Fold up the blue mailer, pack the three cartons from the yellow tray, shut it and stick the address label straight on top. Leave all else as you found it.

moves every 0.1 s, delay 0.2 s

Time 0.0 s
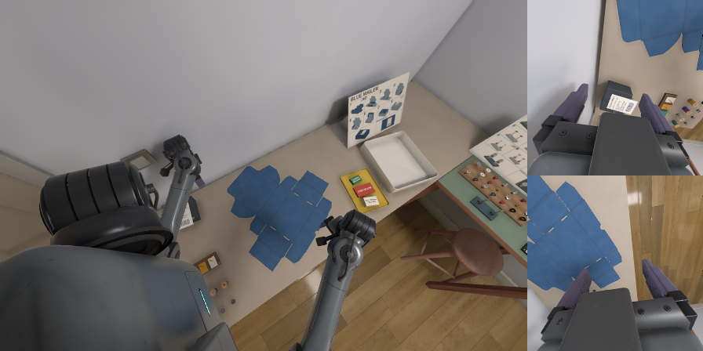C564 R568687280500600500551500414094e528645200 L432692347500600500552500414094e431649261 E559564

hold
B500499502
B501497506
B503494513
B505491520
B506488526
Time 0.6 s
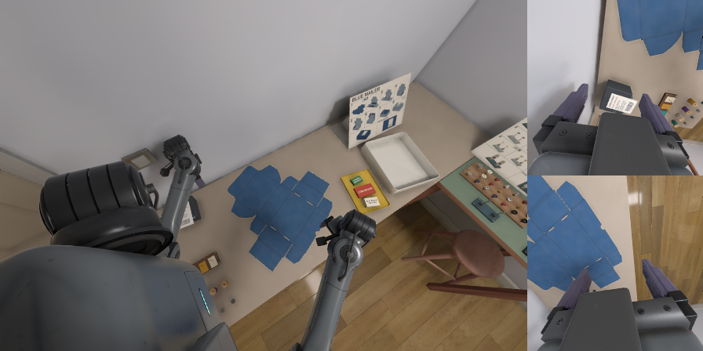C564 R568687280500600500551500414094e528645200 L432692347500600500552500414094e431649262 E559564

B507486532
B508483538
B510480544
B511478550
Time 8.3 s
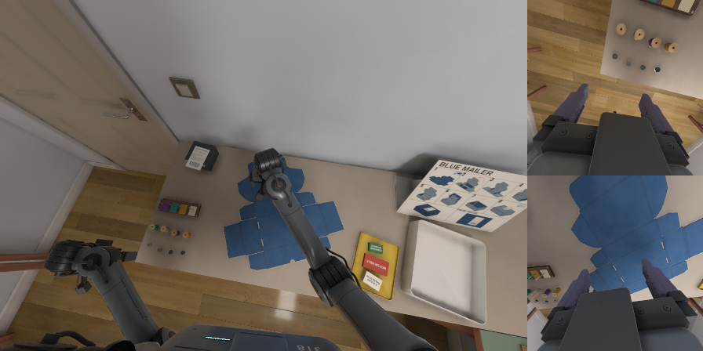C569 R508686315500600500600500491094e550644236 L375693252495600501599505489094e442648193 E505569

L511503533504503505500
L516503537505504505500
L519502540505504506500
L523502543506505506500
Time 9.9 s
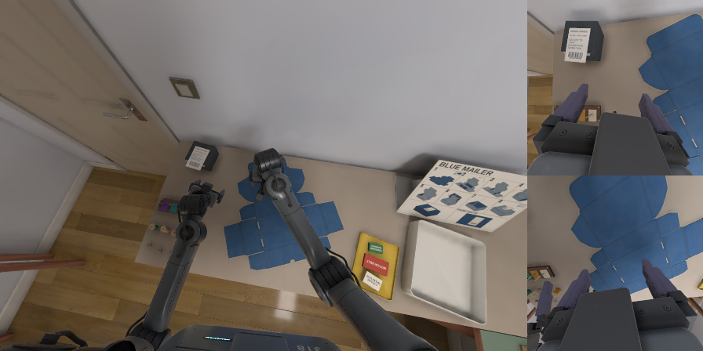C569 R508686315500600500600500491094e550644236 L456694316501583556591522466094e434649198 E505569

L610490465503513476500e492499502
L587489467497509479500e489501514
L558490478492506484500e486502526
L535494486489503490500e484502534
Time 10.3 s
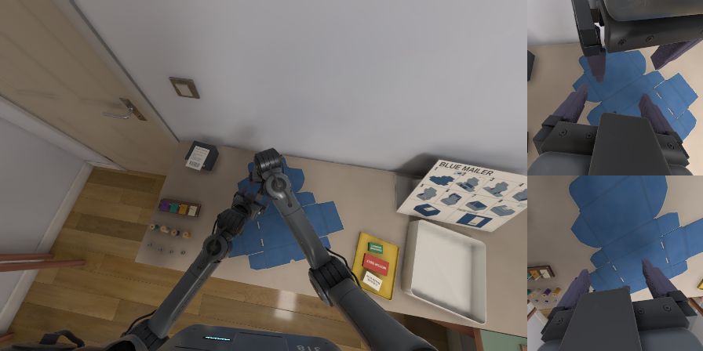C569 R508686315500600500600500491094e550644236 L504690305537572559587496451094e432649198 E505569

L522498488487500494500e484501536
L514502488487499497500e485499536
L506505489488497500500e485496536
L500507491489496502500e485494537
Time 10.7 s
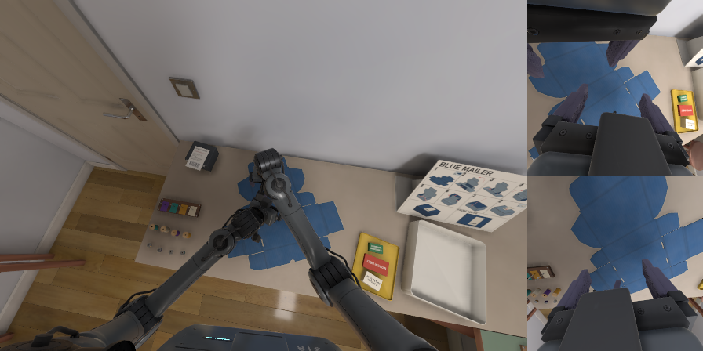C569 R508686315500600500600500491094e550644236 L519688298548574546584476452094e425650211 E505569

L498507496491496501500e484492539
L500506504494499498500e483487544
L500506509495501495500e481482547
L494508511494501495500e480479547
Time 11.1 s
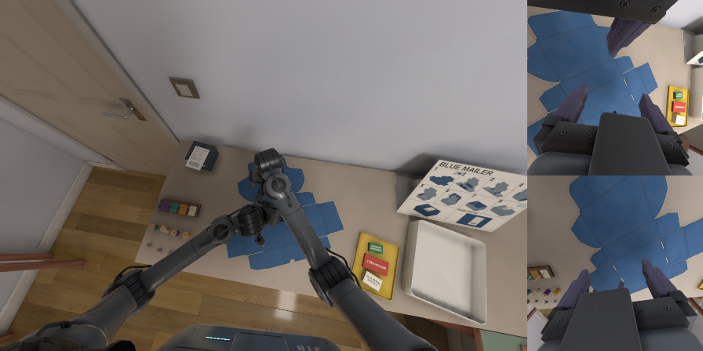C569 R508686315500600500600500491094e550644236 L520691295545581538587470460094e418647228 E505569

L486510510491500497500e481476544
L477512510489498499500e481473540
L469512511488496501500e481470536
L462512512487494503500e482469533
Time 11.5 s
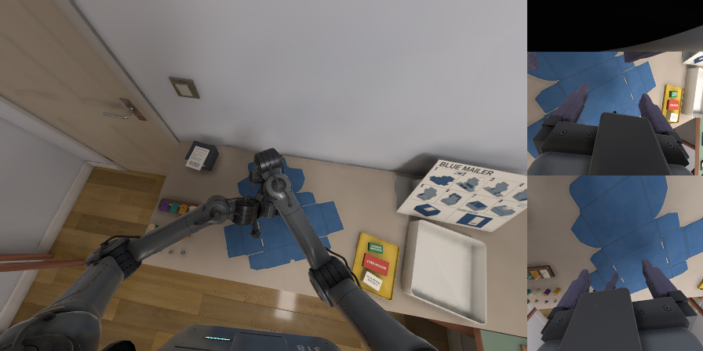C569 R508686315500600500600500491094e550644236 L516695299550582529585461463094e409638247 E505569

L457510513486492505500e483469529
L452508514486490506500e484469525
L449505514486489507500e485468522
L447502513486487507500e486469518
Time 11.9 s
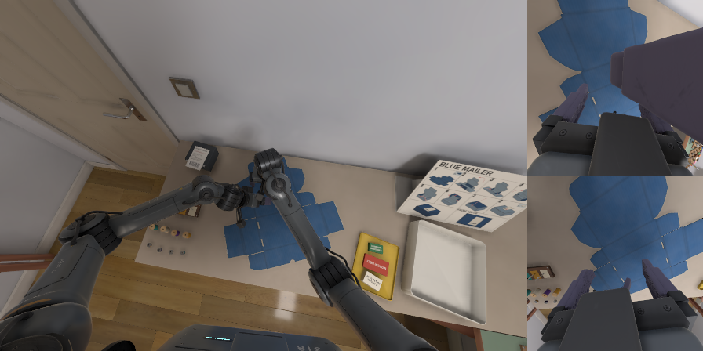C569 R508686315500600500600500491094e550644236 L498700304543589517590460480094e401625261 E505569

L447499513487485507500e487471515
L449496511488484508500e487472512
L456494507489485508500e491475511
L472493499491488508500e497480511
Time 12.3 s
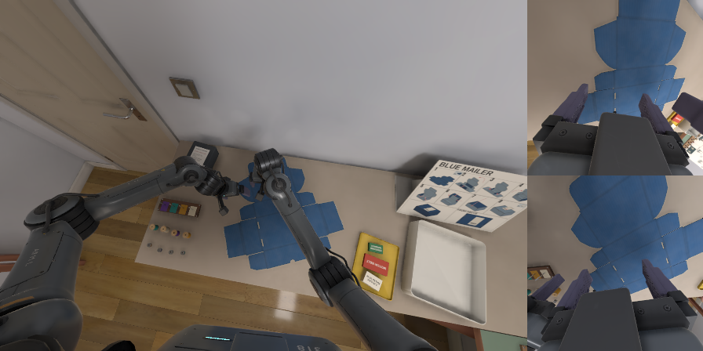C569 R508686315500600500600500491094e550644236 L475700310531595506595469507094e394611269 E505569

L494494489494492507500e505488512
L512494482497497506500e511494513
L520495479500500506500e515498513
L520495479501501505500e515499512
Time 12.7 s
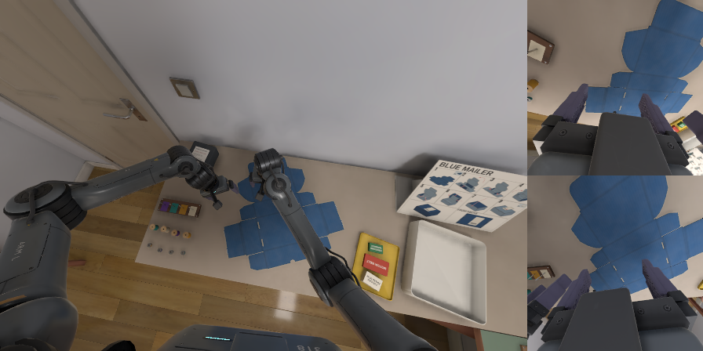C569 R508686315500600500600500491094e550644236 L466697308520598499595481526094e392603274 E505569

L518496481501501504500e514499511
L515496484501501503500e512498509
L511496487502501502500e510498507
L508497491502501502500e507499505
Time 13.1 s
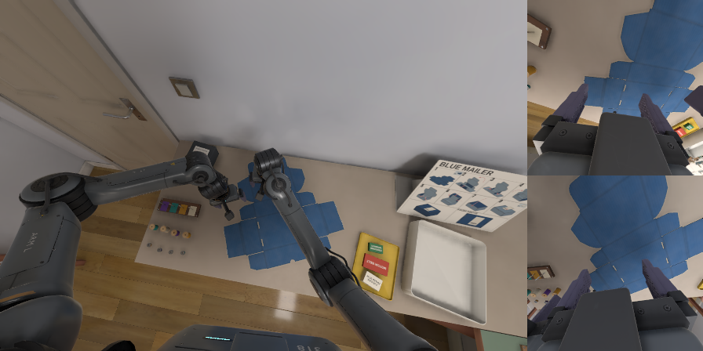C569 R508686315500600500600500491094e550644236 L474695300513599501596487524094e398602279 E505569

L505498493e506499504
L504499496
hold
hold
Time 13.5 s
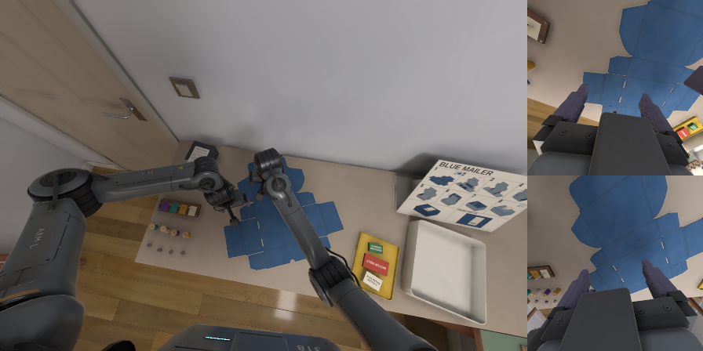C569 R508686315500600500600500491094e550644236 L477694296511599502597489523094e401601282 E505569

hold
R518509500503497498460
R536519501506494496460
R544524500507492495460
R541522501507492495500
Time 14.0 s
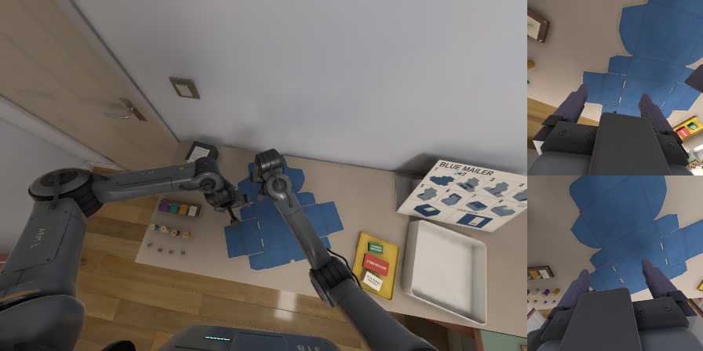C569 R511687316501600502600499493094e552645235 L477694296510599502597489523094e402601282 E505569

R540522501507492495460
R541522501507493495470
R542522501507493494500
R542522501506493494500
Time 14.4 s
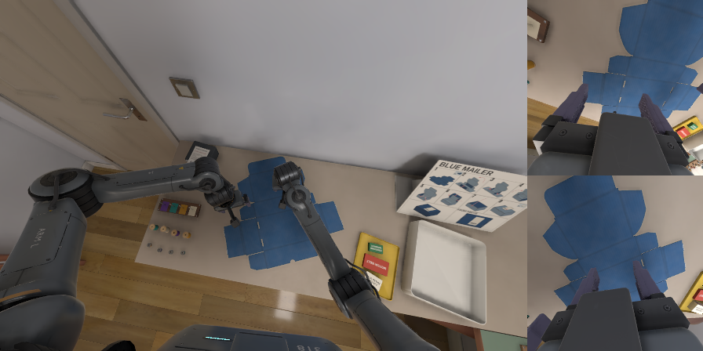C569 R529697316508599513600492505056e565648228 L478694296511599502597489523094e402601282 E505569

R542522501506493494500
R541522501506492494500
R541522501506492494500
R538521501506494494500
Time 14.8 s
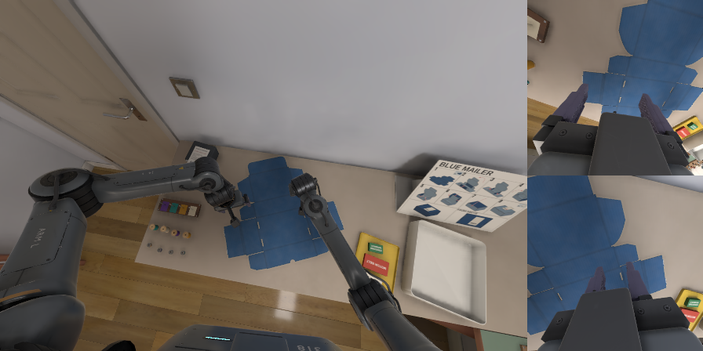C569 R548707316514596523597482514040e578649221 L478694296511599502597489523094e402601282 E505569

R524513500504496496500
R508503500
hold
hold
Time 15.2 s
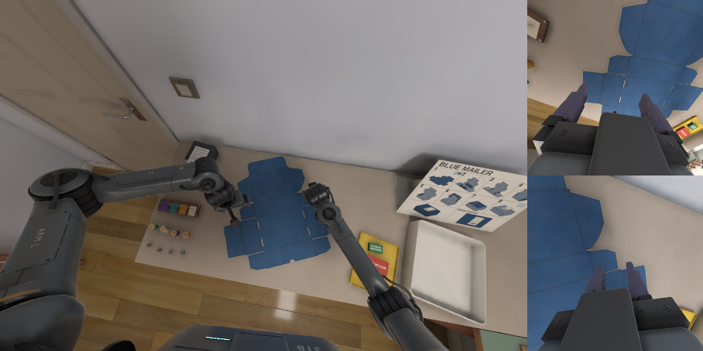C569 R563715317520593532594473522040e588647218 L478694295511599502597489523094e402601282 E505569

R500500500
Re508496506
Re516493511
Re518491513
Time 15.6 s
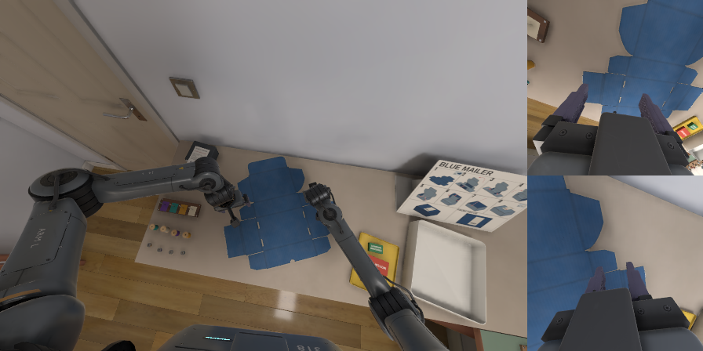C569 R563715317519592533594473522040e588647217 L478694295511599502597489523094e402601282 E505569

R500500500e516491514
Re515490516
Re515489517
Re514488519
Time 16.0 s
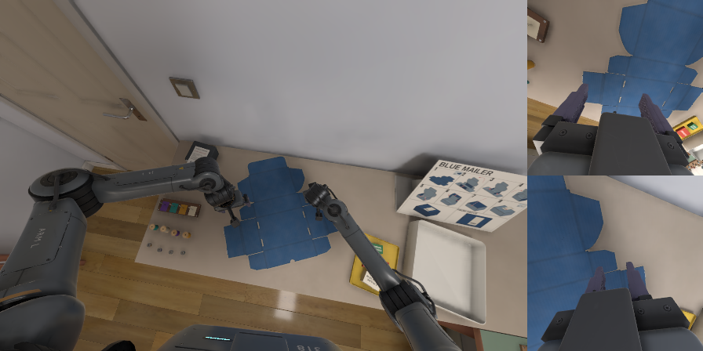C569 R563715317520592533594472522040e596643223 L478694295511599502597489523094e402601282 E505569

Re513486520
Re512485521
Re511484523
Re510482524
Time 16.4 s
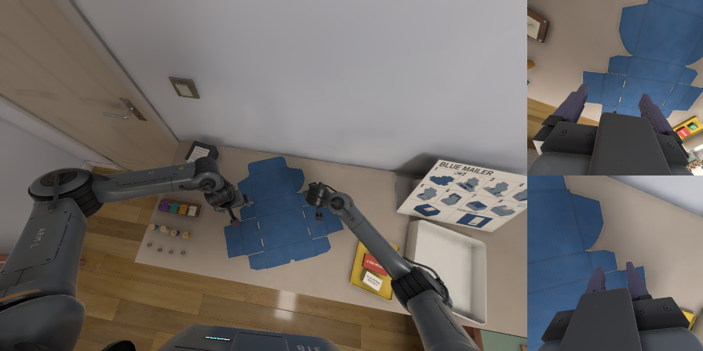C569 R563715317520592533594472522040e602637231 L478694296511599502597489523094e402601282 E505569

Re509481525
Re508480526
Re506479526
Re504477526
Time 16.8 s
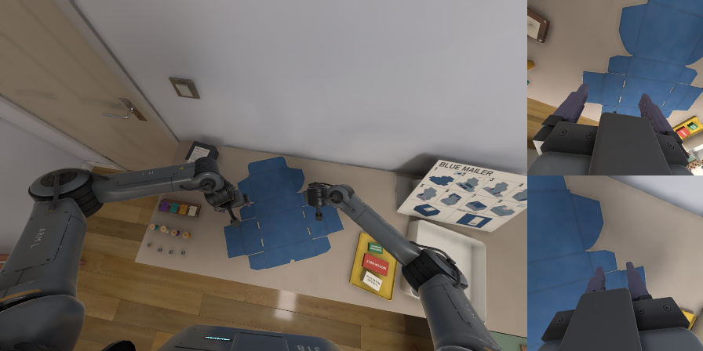C569 R563715317520592533594472522040e607629242 L478694296511599502597489523094e402601282 E505569

Re502477526
Re500476526
Re497475526
R499500500e495475525
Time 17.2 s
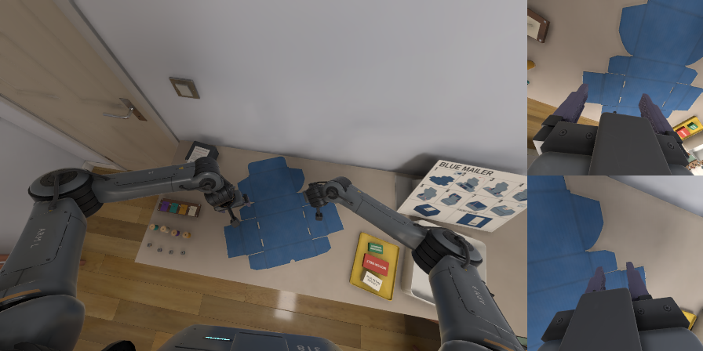C569 R563715317520592533594472522040e609620253 L478694296511599502597489523094e402601282 E505569

Re493475525
Re490474525
Re488473525
R500500500e489479519
